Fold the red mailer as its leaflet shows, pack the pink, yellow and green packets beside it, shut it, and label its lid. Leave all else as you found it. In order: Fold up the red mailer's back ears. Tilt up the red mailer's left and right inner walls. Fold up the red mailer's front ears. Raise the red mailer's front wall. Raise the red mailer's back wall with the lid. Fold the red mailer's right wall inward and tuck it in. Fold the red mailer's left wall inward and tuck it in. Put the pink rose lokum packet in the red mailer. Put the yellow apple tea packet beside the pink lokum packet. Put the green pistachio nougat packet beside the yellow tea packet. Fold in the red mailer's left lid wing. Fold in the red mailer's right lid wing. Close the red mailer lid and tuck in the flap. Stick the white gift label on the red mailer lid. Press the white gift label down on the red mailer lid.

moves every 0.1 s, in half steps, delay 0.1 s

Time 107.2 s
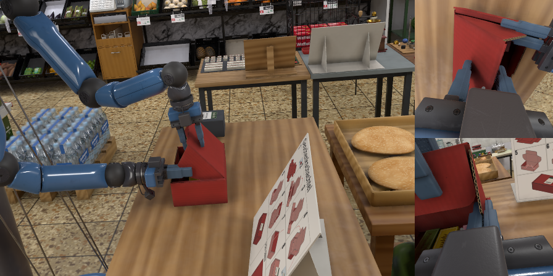C524 R472656543600501497497501400006e349625509 L475645559513599500401513500041e397605593

R498502500500500502500
hold
hold
R502502500500500502510
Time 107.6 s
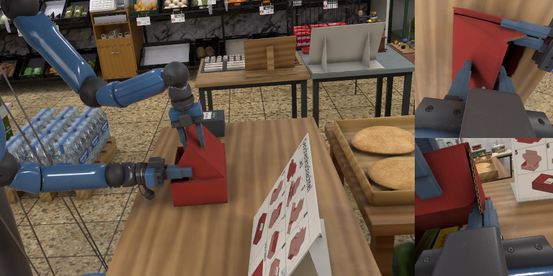C524 R472657543600501497497501400006e349625509 L475645559512599500401512501041e397604593

R504502503500500500512
R504502503500500500500
hold
hold
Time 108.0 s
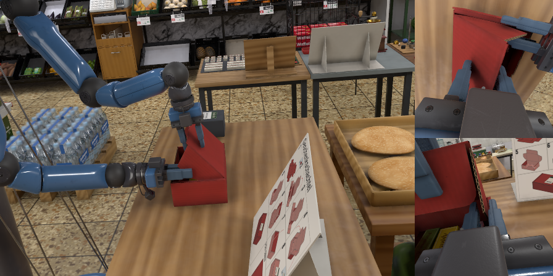C524 R472657543600501497497501400018e349625509 L474645559512599500401512500041e397605593

R494498499
R460498500
R419498499500500502500 L502504500501498496500
R405484483499498510500 L494514501500500482500
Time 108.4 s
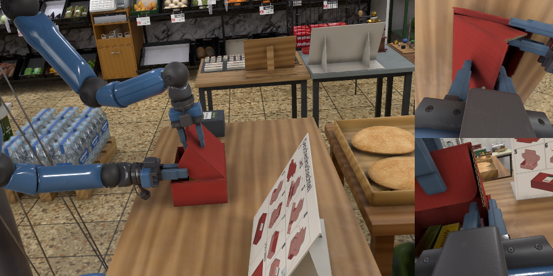C524 R466657544600502497497501400018e346625508 L475645559512599500401512500041e397604593

R414472464500498518500 L484524500500502468500
R439476447499498524500 L480530501499502464500
R465488443499498524500 L482532502499502465500
R487496464500500514500 L484532502498500467500
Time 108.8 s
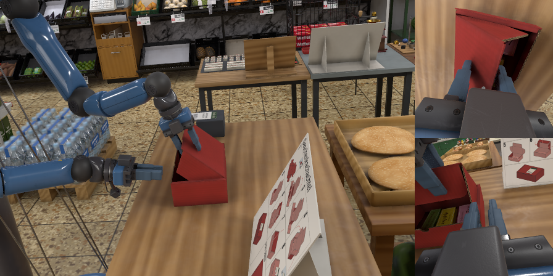C524 R449652533598519499499500400018e325620495 L471651559538593499407538502042e382615597

R497500490 L486534500498500467500
L490536501500500468500
L490534501500500472513
L482524502499500496500
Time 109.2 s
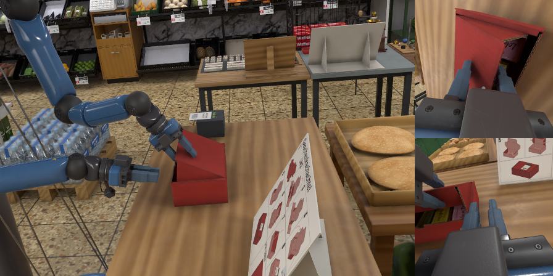C524 R449652532598521499499500400018e323620495 L469656559557582499418557501042e371620601

L471516502501500522526
L474508500501500536500
L478506501501500538533
L482504500501500536500
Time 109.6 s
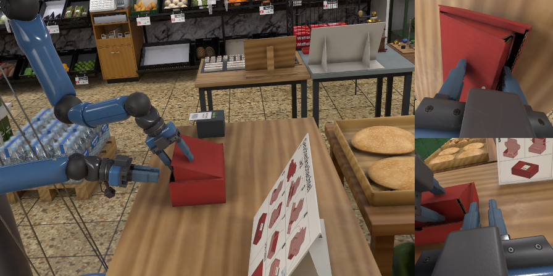C524 R449652532598521499499500400018e324620495 L463659559543590499410543501065e370620601

L484508500500500532500
L486518500501500524500
L490526501502500518500
L492530501500500514500
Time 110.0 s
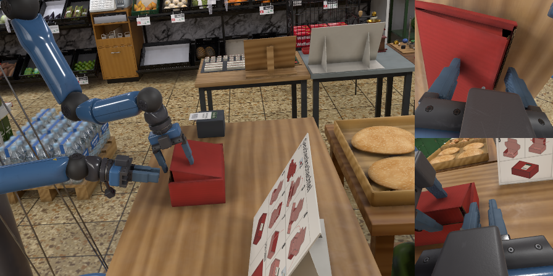C524 R449652532598521499499500400018e324620495 L460662559524597500403524502076e378617599

L496528501499500510500
L498522502499500506500
L500518500
hold
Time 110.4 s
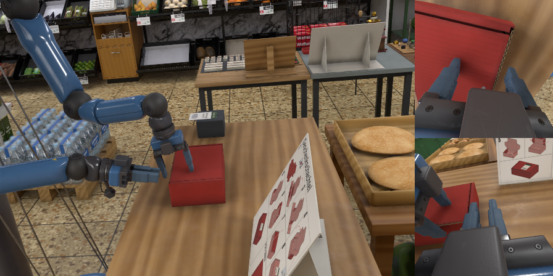C524 R449652532598521499499500400018e324620495 L460667559518598499402518502076e380616598

hold
hold
L500462502
L497422508500500500460
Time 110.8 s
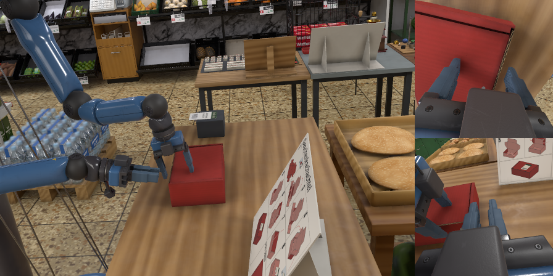C524 R449652532598521499499500400018e324620495 L459667559518598499402518502076e380616598

L491420539495504495500
L483446576489506490500
L494470600486508488500
L511486611486510488500
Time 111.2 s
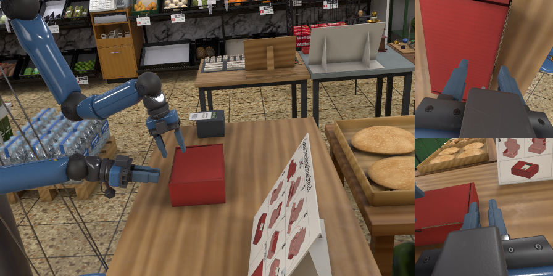C524 R449652531598521499499500400018e324620495 L457652570522597493403523504045e376618603

L521498612488510486500
L525506610490508486500
L523508610492506485500
L521508610492506483500
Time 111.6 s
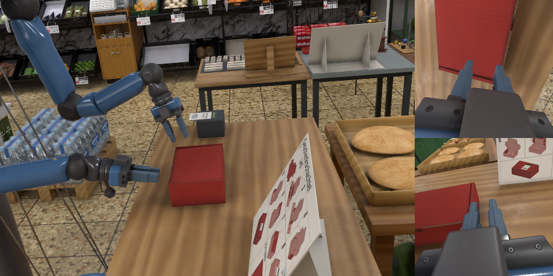C524 R449652532598521499499500400018e324620495 L462652595531593482406533508036e369622614

L517508611495504481500
L513508613495502479500
L510510614497500479500
L507510614499498478500
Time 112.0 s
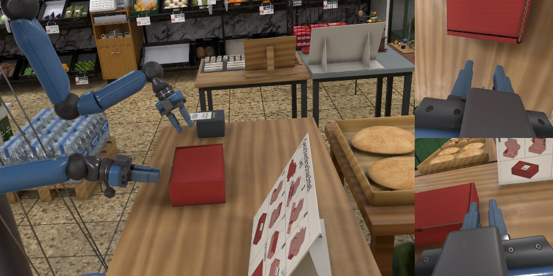C524 R449652532598521499499500400018e324620495 L465654619544587476412547509036e364623620

L501510613501496478500
L496510615503494478500
L490510616505492478500
L484510615507490477500
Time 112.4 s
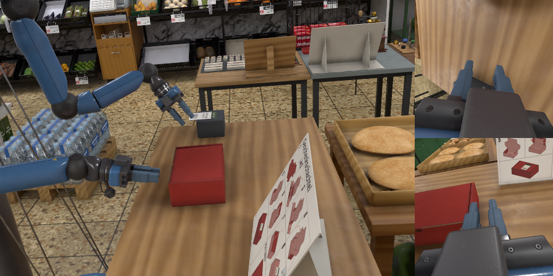C524 R449652532598521499499500400018e324620495 L465656645558578478421561506036e360624624

L480512614507488479500
L477514612509486479500
L473522609511486481500
L472528599510486483500
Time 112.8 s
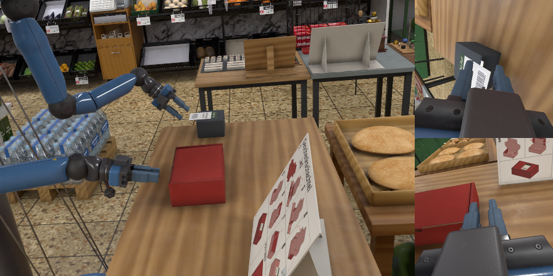C524 R449652532598521499499500400018e324620495 L460659670572568489432573504036e356624626

L484518560507490491500
L495506520
L500498500502498500500
R500500498
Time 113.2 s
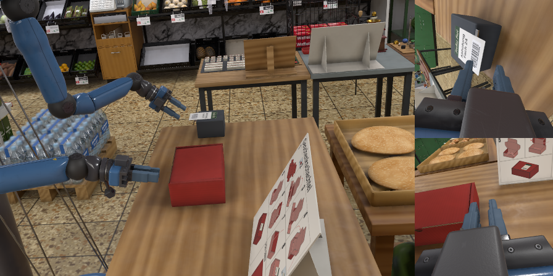C524 R449652532598521499499500400018e324620495 L456662681576564496436577503036e355624627

hold
hold
hold
L525514497500502500500
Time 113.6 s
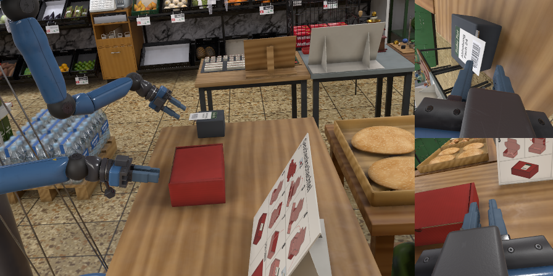C524 R449652532598521499499500400018e323620495 L456662681576564496436576503036e355624627

L547526496
L549520495
L541506496500500500482
L527490498
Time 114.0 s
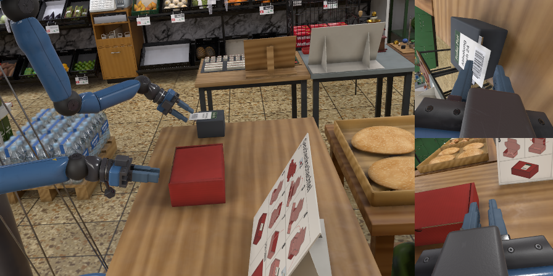C524 R449652532598521499499500400018e323620495 L466666680576564495436576504036e361623631

L512480500500500500477
L504482501
L502490500
hold
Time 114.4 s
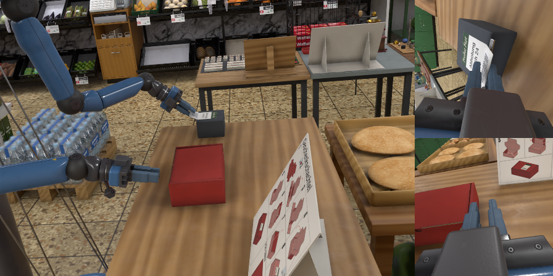C524 R449652531598521499499500400018e324620495 L468663680576564495436576504013e362622631

hold
L500500500500500500487
hold
hold
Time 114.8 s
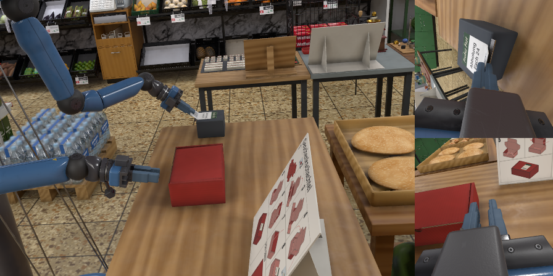C524 R449652532598521499499500400018e323620495 L468663680576564495436576504000e362622631

hold
L500498500
L502486500
L506470499
L514460498
